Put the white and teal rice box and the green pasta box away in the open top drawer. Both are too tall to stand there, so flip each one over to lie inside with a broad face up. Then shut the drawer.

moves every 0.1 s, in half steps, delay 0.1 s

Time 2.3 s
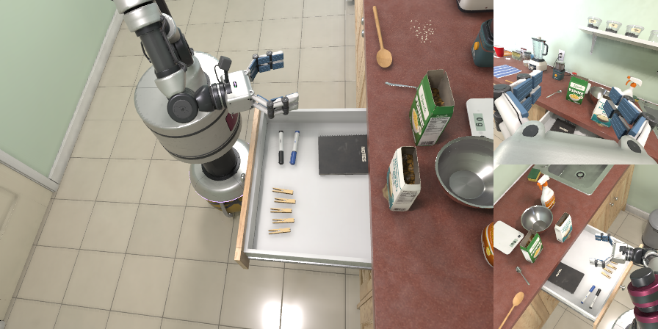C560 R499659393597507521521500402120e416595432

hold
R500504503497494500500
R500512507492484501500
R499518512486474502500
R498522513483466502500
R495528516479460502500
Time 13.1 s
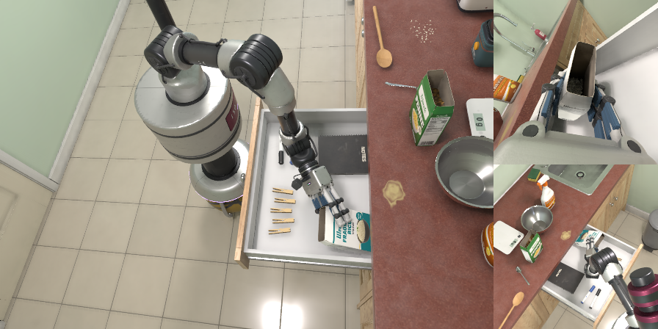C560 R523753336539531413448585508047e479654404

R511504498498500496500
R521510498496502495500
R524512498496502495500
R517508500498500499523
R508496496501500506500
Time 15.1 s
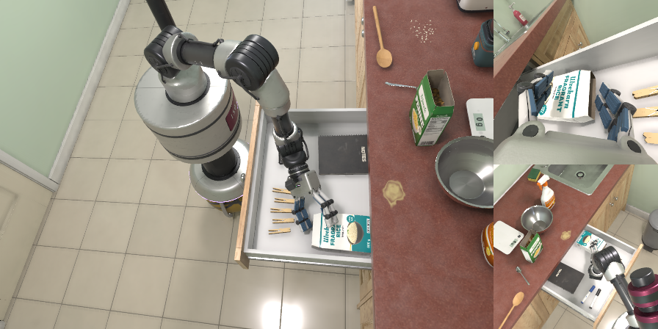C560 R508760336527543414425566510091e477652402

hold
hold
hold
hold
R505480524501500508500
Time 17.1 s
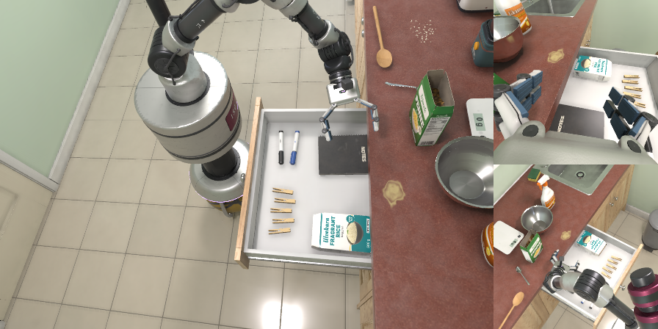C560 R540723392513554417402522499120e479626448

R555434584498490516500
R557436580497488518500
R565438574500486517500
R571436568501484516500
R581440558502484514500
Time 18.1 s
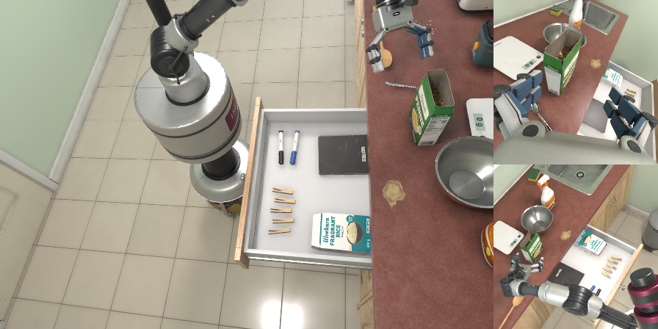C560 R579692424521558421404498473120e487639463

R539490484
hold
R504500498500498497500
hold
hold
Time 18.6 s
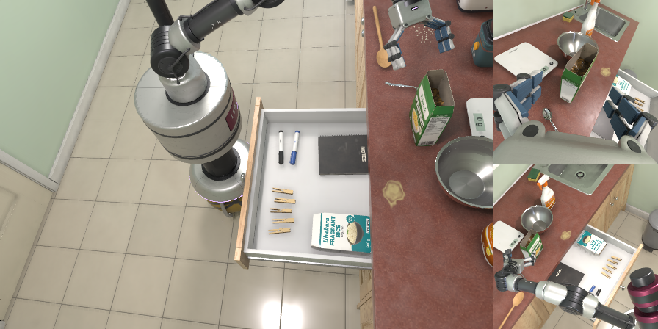C560 R586690422525558423405500469120e489643462

R507514480498502499500
R515526464
R518538449498502499500
R519540444498502499497
R518540446
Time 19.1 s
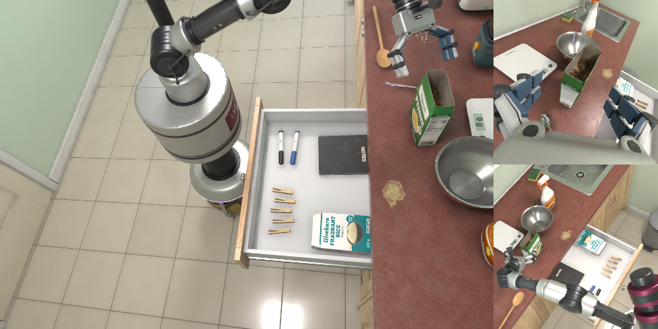C560 R589695415525557422405500470120e492650458

R517538448500500500481
R515532454501500498500
R511524466
R506514482
hold
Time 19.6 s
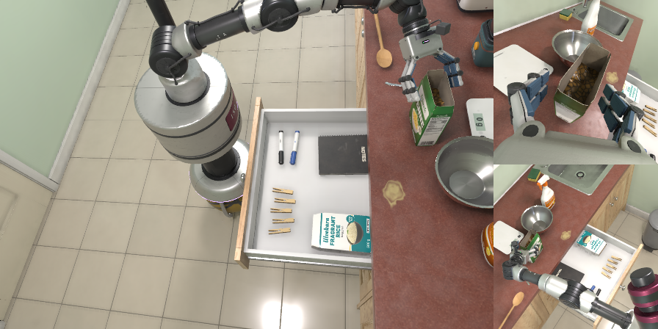C560 R592703404524557422404501471101e495658453

R501500498
R500500500500500500460
R500502500500500500460
R500500500500500500460
R500498500500500500460
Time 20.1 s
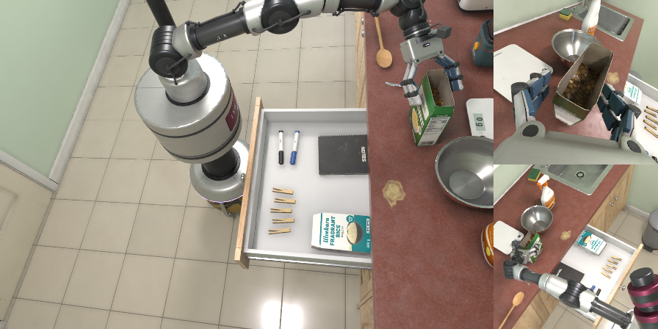C560 R592704403525557422404501471092e495658452

R500500500500500500460
R502502501500500500462
hold
hold
hold
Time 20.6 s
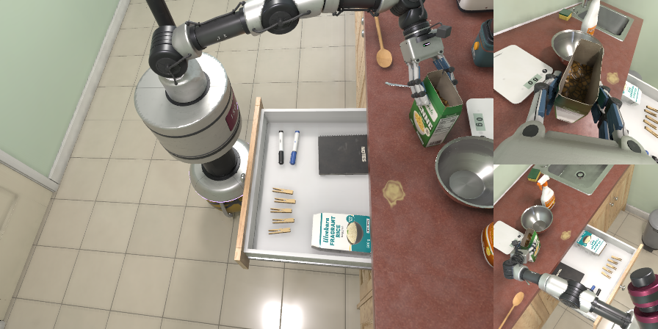C560 R592703403524557422404501471056e495659453

hold
hold
hold
R478492499500506500500
R455480496501516498500
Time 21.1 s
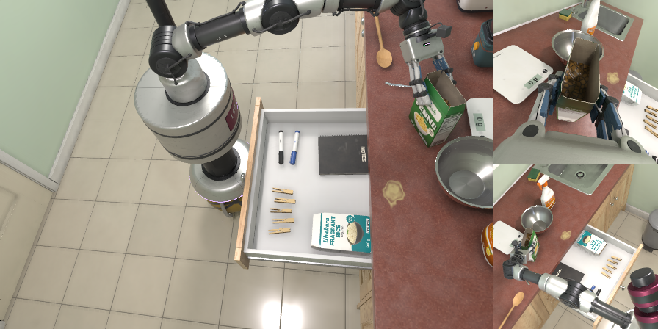C560 R592703404524557422404501471055e495657453

R423468490501524496500
R404462485499528492500
R389464481497528490500
R386470482496526489500
R387478480496522489500
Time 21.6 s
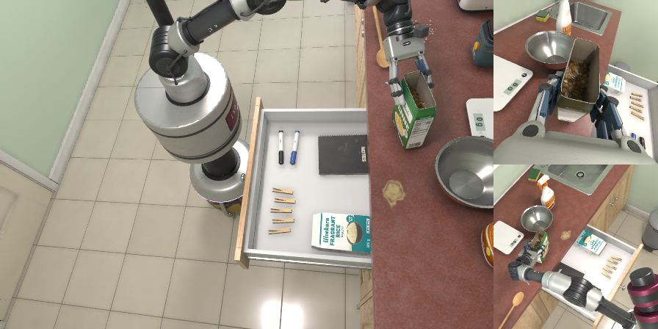C560 R571697400512556418401507491054e484633452

R386486479494518488500
R387496477494514488500
R387508477494510485500
R392524477495508484500
R398538476496508479500
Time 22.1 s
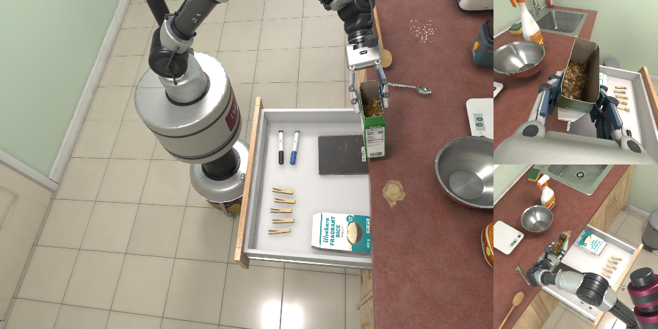C560 R546697395508552415402517501054e472618451

R414552475498508479500
R428560473498508476500
R443564472499510474500
R453564472499510474500
R464566471498510473500
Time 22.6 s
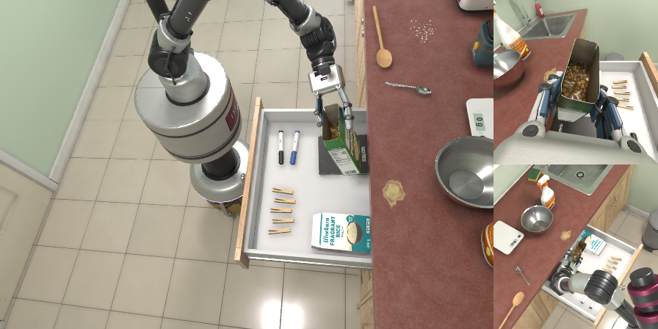C560 R525711388514548413408539507055e468615447

R470566467497508470500
R480566467496508469500
R486566465497506468500
R496568465496504465500
R502568464496502462500
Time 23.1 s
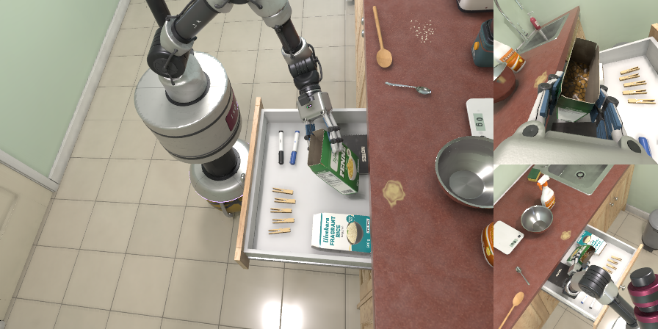C560 R519727380520542411420560510055e476624442

R511566468496500462500
R517566470497498460500
R525562474498494463500
R525558476498492463500
R528548483497492470500
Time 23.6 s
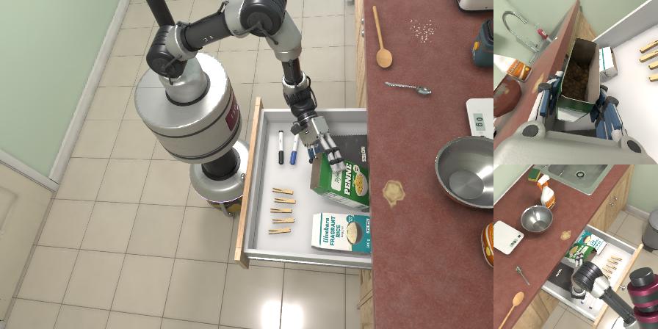C560 R522744372533532411443582508055e487643433

R526536489498494479500
R518516493498496489500
R507504498
R500496500498500496500
hold
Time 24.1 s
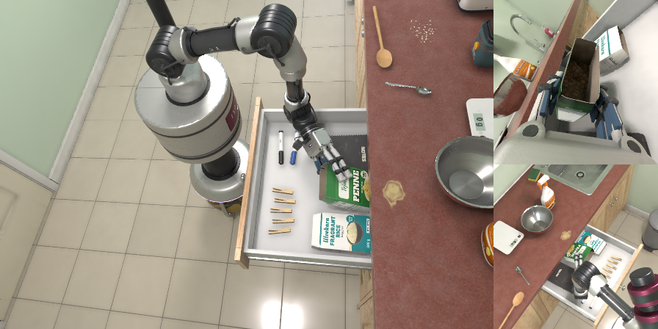C560 R527753369542526413456590505055e491655428

hold
R514504501498502496500
R527508500496502495500
R529510502496502495500
R517508500498500499524
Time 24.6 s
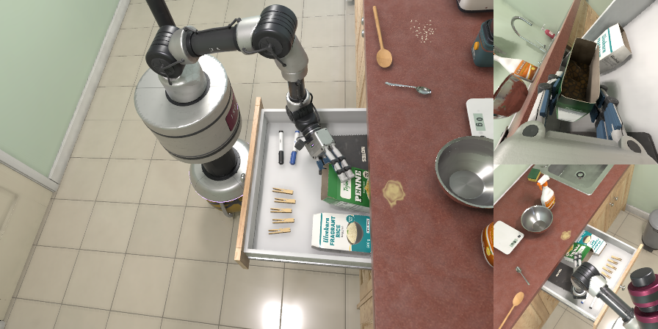C560 R531754369541524412458590505055e492658429

R510496497501500506500
R505490496504498515529
R498492496502500521500
R487500498503500522526
R480506497503500522500
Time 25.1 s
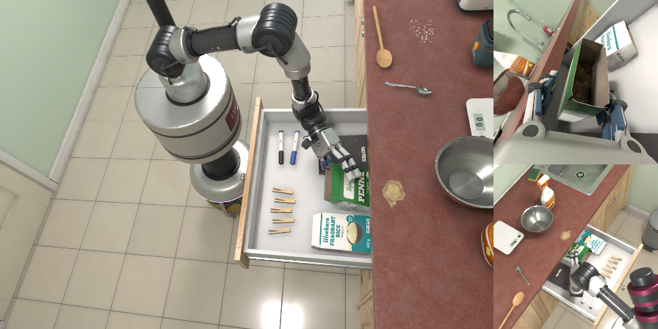C560 R532753369539528412451587506078e491655429

R478506496503500522516
R475510496502500524500
R473514500502500524500
R467516500503500522500
R463516502503500522500
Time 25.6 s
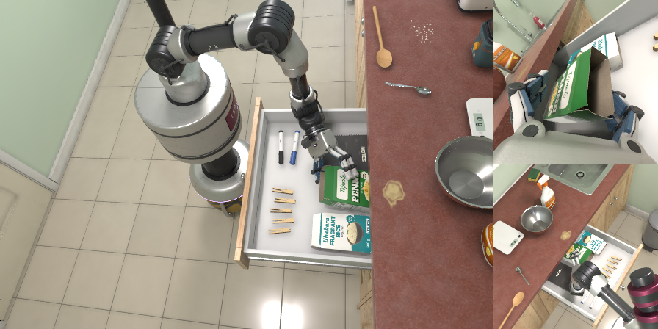C560 R526756368532538413433574508103e490651428

R462514504502500517500
R462512507502502511500
R462512507
R466508505
R479504502499500502500
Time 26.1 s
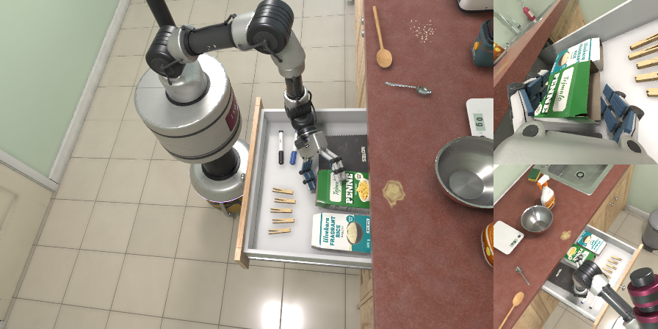C560 R518759369527542414426567509103e489651428

R492500501
hold
hold
hold
R492476487504498508500
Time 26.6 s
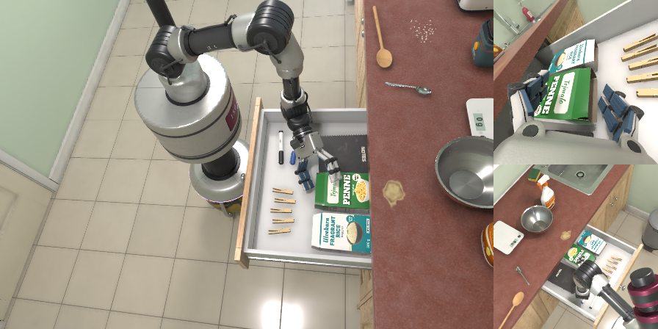C560 R515759369527542413426566509103e489651428

R484452471505494516500
R477428448506492525500
R474422435507490530460
R475418426509488532460
R473418422510486530460
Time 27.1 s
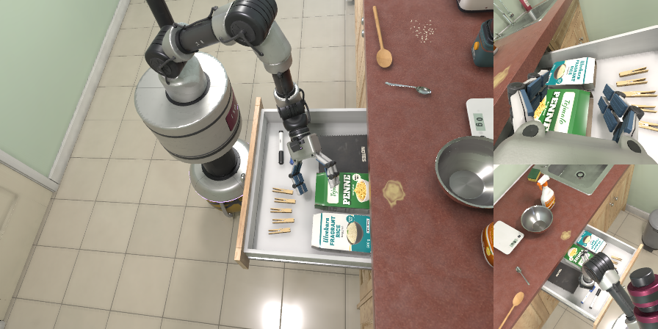C560 R510744357523552418413549506103e475631419

R473416422508484529500
R473418422508484526500
R474420425509484524500
R471424428510482520460
R470428433510478517460
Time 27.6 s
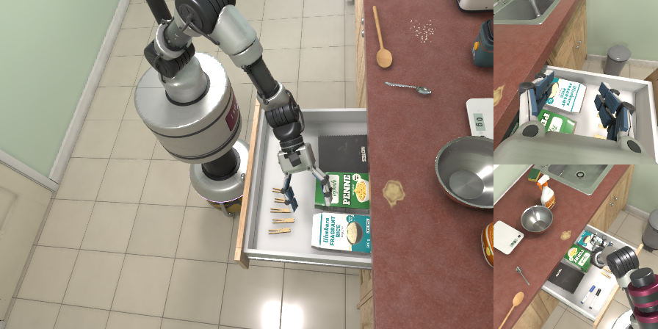C560 R504726340521562425404529497084e458617415

R467434438511476516460
R465444444510476513460
R463452450511474508460
R459462454511472506464
R456470459508470503500
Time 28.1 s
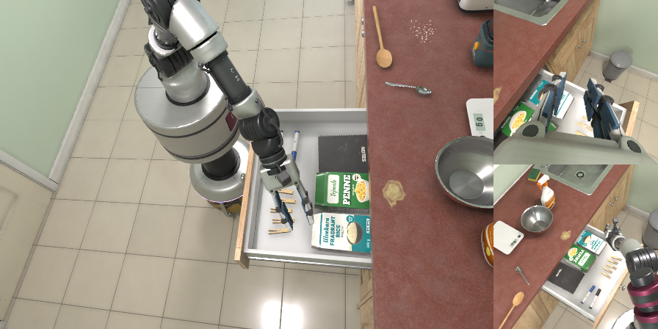C560 R494710324530573438405520477034e439607412

R450480463506468502500
R444492468504468501500
R434502471502468497500
R429512474499466494500
R419524482496466495500
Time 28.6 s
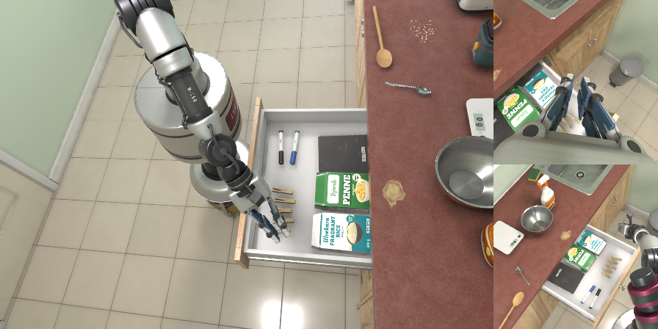C560 R481708317544574450413522455016e430607407

R411534488494468495500
R407546498492468494500
R405554504489468494500
R406564512489468494500
R410568520486470495500
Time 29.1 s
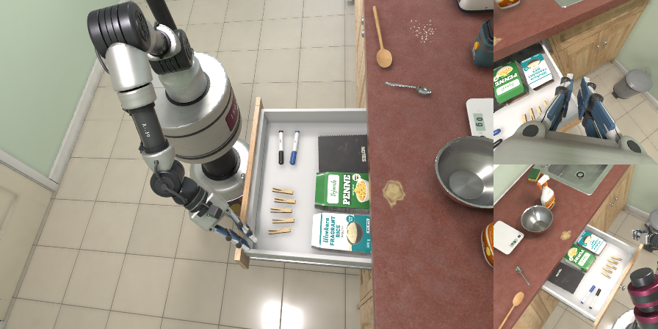C560 R457720316562568461433521429016e413614393

R418574529486470495500
R426580535485468494500
R437586538484466495500
R448590539484464495500
R465592536484462498500
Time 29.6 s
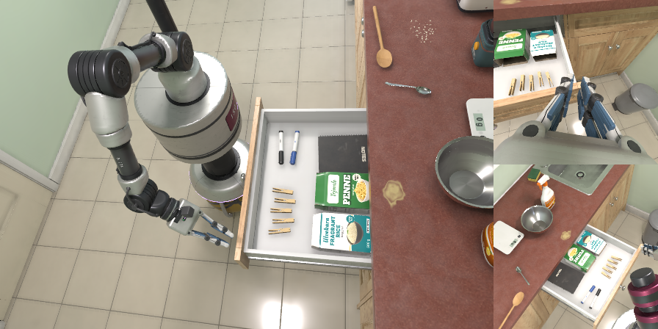C560 R439740324575560472456513411016e397629380

R476592532484464498500
R489592524486464499500
R498588519487466500500
R510572510490474503500
R514554505492482504500
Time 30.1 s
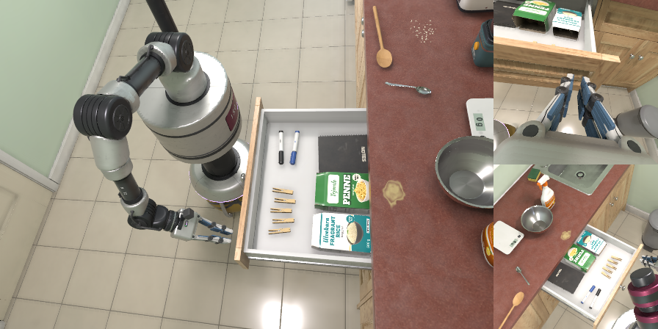C560 R437762330581557489484503401016e391650370

R510528500
hold
R500502500500500500500
R500500500
hold
R504498498
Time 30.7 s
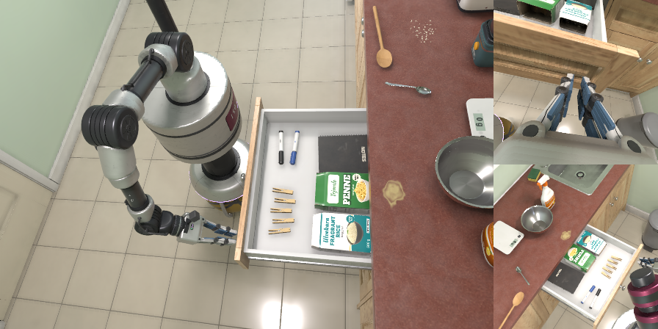C560 R438766330581557491488501401016e392654368

R510498497
R514498498
R516498499
R516498499497500500500
R517500498
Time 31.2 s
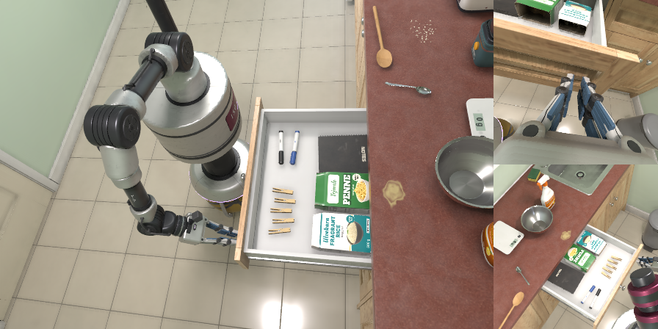C560 R441765330581557491488501401016e394653368

R517502498
R517500498
R524500498
R530500497
R542500494
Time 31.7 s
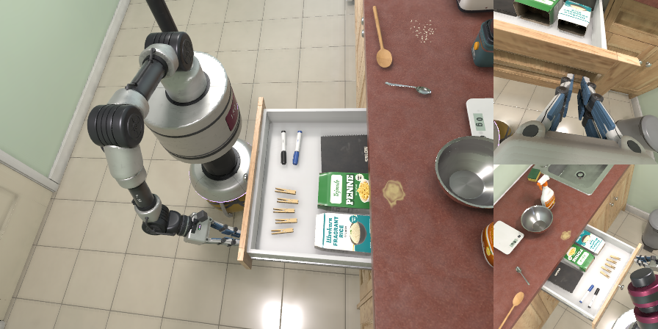C560 R445765329581558490488499401016e397653368

R556500492
R574500491
R591502488
R605502487
R615502487
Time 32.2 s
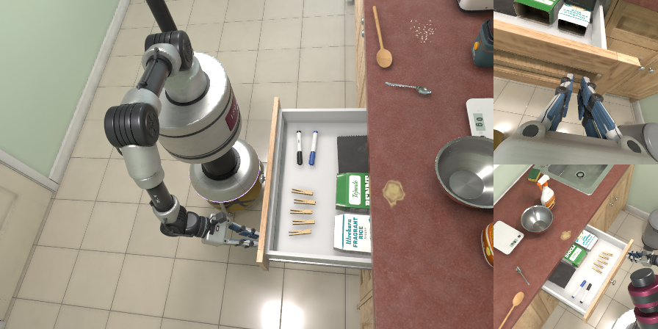C560 R463765327581557490488499401016e411654367

R619500485
R618500486
R619500485
R619500485
R619500485
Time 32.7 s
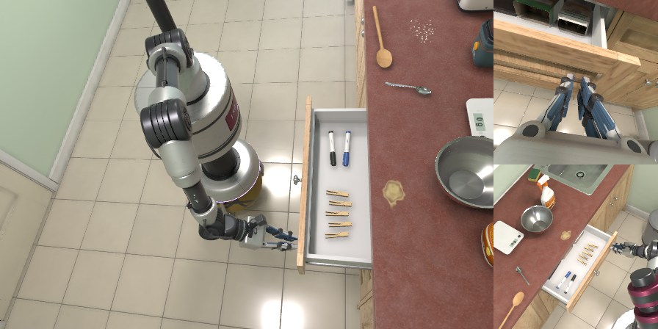C560 R493766323581558490488500401016e431657368

R618500486
R616500485
R618500486
R615500487
R607500488
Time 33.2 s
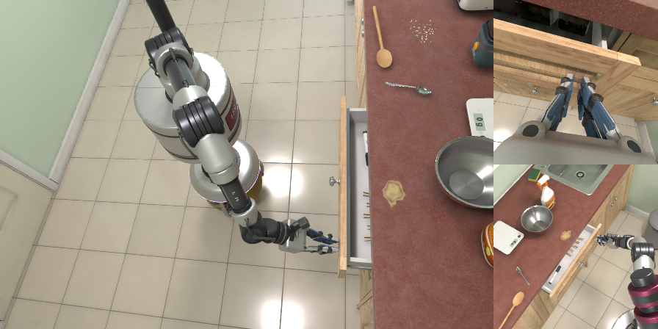C560 R519765320581558491489500401016e444663372

R592500487
R578500489
R559500492
R542500494
R526500495
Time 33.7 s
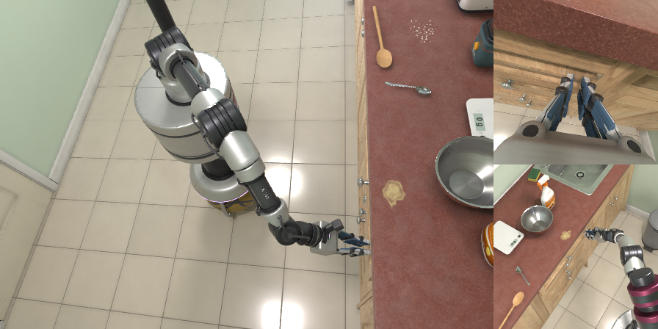C560 R540765318581558490489500401016e456674376

R514500498
hold
hold
hold
R503500500
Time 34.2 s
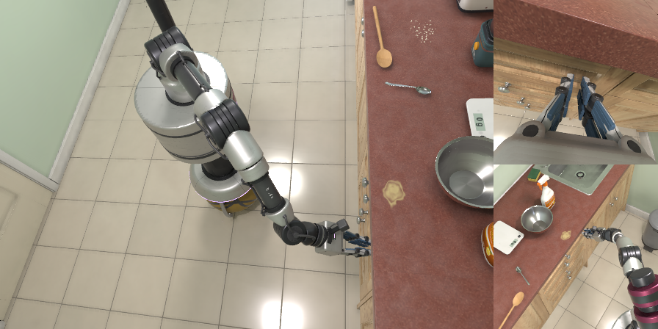C560 R541765318581557490488499401016e456675376

R507500498
R511500498
R515500496
R515500496
R514500498
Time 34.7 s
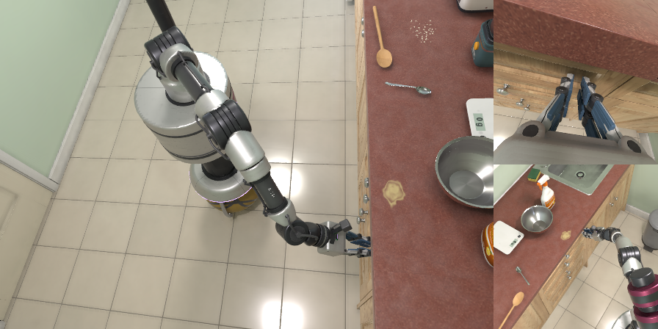C560 R544765317581557490488499401016e457676377

R513500500
R511500498
R511500498
R511500498
R516502499
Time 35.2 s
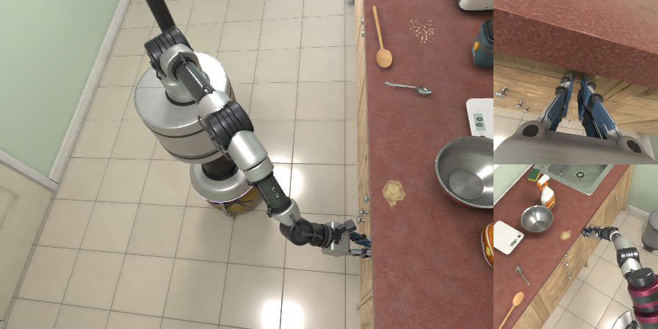C560 R546765317581557490488499401016e458678377

R520502497
R503502500
hold
hold
hold
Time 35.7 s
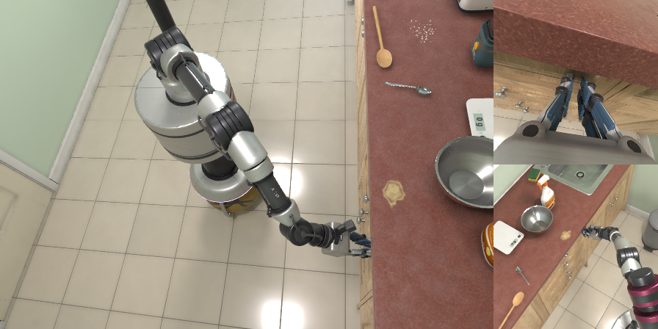C560 R546765317581557490488499401016e458678377

hold
hold
R480496503502500501540
R456490505502500501540
R427474508500500500540
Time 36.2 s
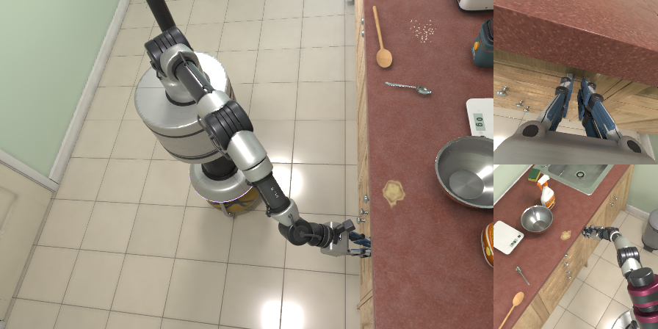C560 R542765317581558490488500401021e457675376

R410460513500500500540
R403448512500500500540
R405442514500500500540
R417444510500500500540
R433448510
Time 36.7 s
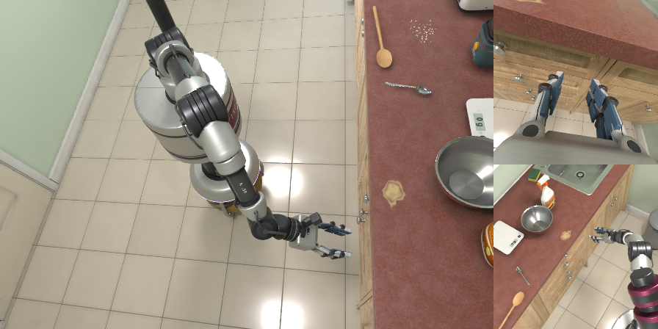C560 R522754320581557489487499401059e448657375

R456462505502498501500
R476476502
R492490501
hold
hold
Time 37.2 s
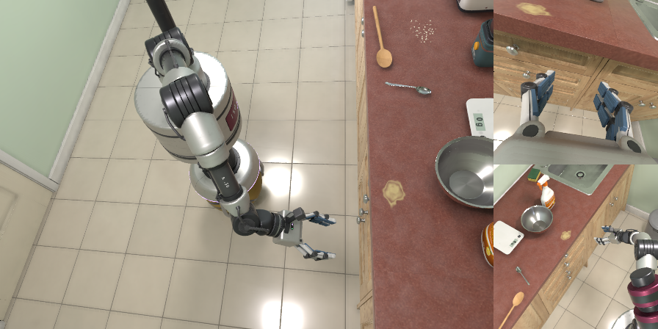C560 R514747321581557490488500401085e441647376

hold
hold
hold
hold
hold
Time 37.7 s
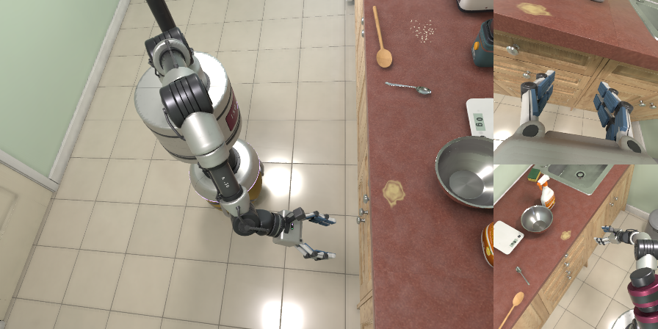C560 R514747321581557490488500401085e441647376

hold
hold
hold
hold
hold
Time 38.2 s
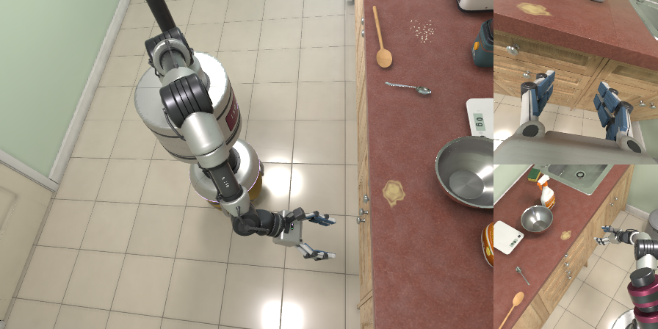C560 R514747321581557490488500401085e441647376

done
